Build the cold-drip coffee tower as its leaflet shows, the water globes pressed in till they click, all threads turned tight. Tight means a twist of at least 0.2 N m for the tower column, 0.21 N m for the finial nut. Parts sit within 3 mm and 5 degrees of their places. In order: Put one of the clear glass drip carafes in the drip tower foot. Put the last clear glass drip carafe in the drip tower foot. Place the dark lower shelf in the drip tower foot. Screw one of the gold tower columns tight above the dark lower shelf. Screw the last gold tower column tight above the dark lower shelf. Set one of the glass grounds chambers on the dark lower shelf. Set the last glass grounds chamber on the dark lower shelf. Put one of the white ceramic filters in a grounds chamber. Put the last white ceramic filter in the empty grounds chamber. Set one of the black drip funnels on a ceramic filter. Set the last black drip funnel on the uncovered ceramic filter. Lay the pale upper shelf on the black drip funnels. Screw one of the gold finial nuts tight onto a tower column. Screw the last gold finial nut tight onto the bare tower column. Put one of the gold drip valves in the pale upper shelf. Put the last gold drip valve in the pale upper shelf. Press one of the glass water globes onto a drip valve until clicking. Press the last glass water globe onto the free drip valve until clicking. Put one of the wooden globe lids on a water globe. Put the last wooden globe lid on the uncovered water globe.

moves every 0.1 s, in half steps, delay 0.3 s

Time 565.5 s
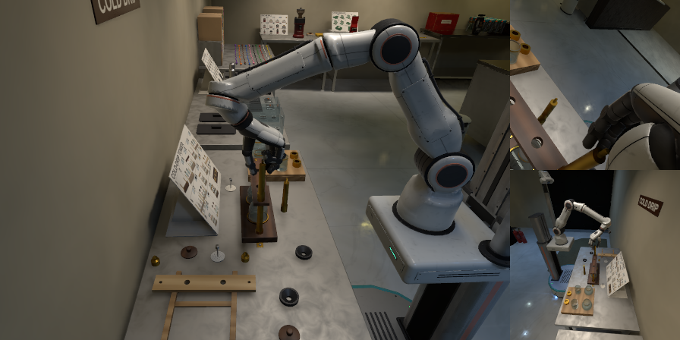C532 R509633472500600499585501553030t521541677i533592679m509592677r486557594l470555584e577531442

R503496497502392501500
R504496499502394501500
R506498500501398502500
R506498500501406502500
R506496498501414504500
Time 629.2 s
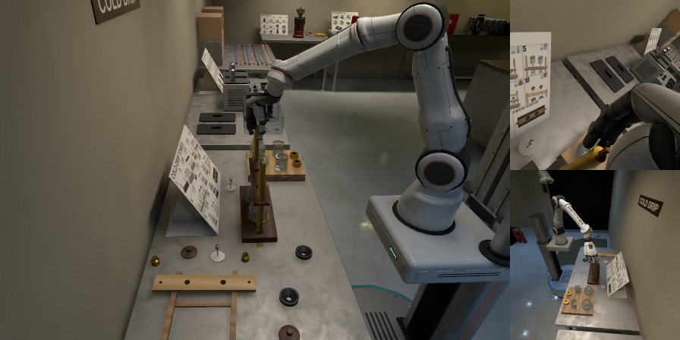C532 R505633538501600500454501589030t521541676i534592678m509592678r486557594l470556584e599523457

R504498499501466502500
R504496501499466502500
R502496501499468502500
R502496501499468502500
R502498501498468501500
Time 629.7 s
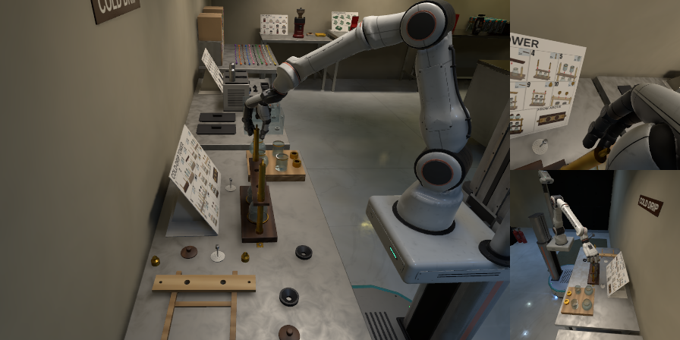C532 R505633538501600500428501569030t521541676i534592678m509592678r486557594l470556584e602522458

R502498501498468501500
R502500499499468502500
R502498501499462502500
R502498501498454501500
R502498501498448501500
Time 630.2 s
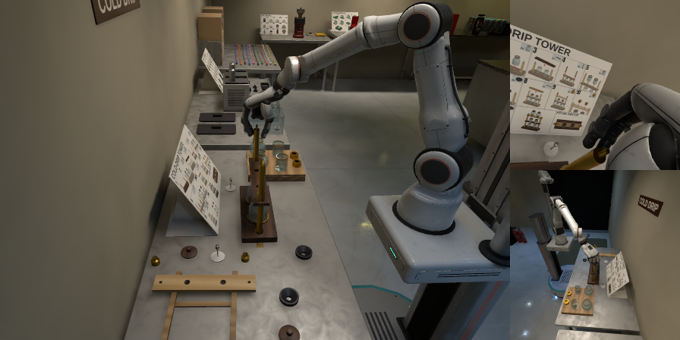C532 R505633538501600500410501544030t521541677i534592678m509592678r486557594l470556584e602523462

R502498499499444502500
R502498501499434502500
R502498501498422501500
R502500501498414499500
R501500502498412499500
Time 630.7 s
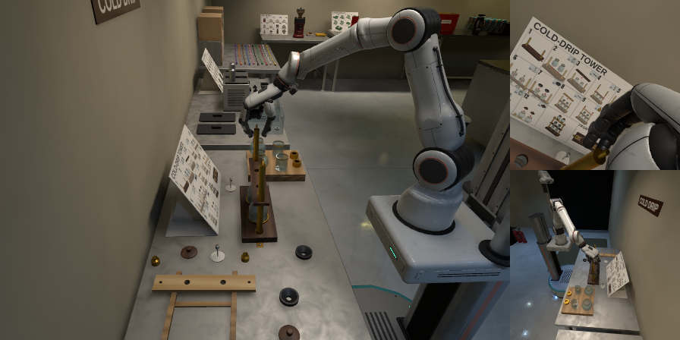C532 R505633538500600501400500499030t521541677i534592678m509592678r486557594l470556584e600526470

R501500504498414499500t500502500i500498500m500498500
R502500501497418497500t500504499i500499500m500499500r500500499
R502500499497422497500t500501500i500501500m500500501r499500500
R500500500497444497500t500503500i500497500m500496500
R501500498497476497500m500495500r500500501
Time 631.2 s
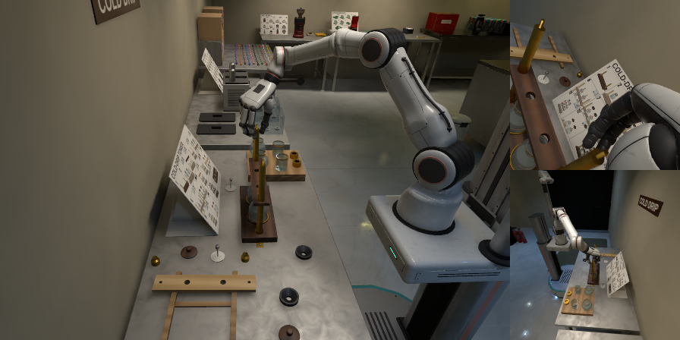C532 R505632539499600502431500427029t521541676i534591678m509592678r486557594l470556584e589541486

Rt500504500m500494499
Rt500504500i500496500m500495500
hold
Rt500503500i500496500m500501500
Rt500504499i500499500m500498499r500500499
